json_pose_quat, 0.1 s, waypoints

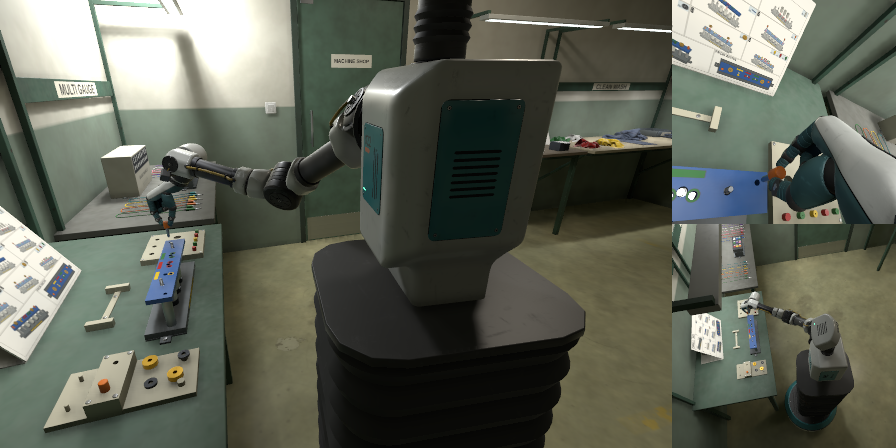R 537 -608 176, 1 -1 -100, 95 -30 2, 5, tips 15 32 124, 16 58 126, 7 45 63, -10 42 56, -22 42 51. Base. Camera 198 423 555, -16 -91 -38, -98 18 0
{"arm": {"position": [0.537, -0.608, 0.176], "rotation": [0.008, 0.806, 0.592, 0.002], "gripper": 0.005, "thumb": [0.015, 0.032, 0.124], "index": [0.016, 0.058, 0.126], "middle": [0.007, 0.045, 0.063], "ring": [-0.010, 0.042, 0.056], "little": [-0.022, 0.042, 0.051]}, "base": [0.000, 0.000, 0.000]}

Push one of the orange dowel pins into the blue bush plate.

{"arm": {"position": [0.537, -0.608, 0.171], "rotation": [0.008, 0.802, 0.597, 0.004], "gripper": 0.000, "thumb": [0.015, 0.040, 0.122], "index": [0.017, 0.049, 0.123], "little": [-0.021, 0.041, 0.052]}}
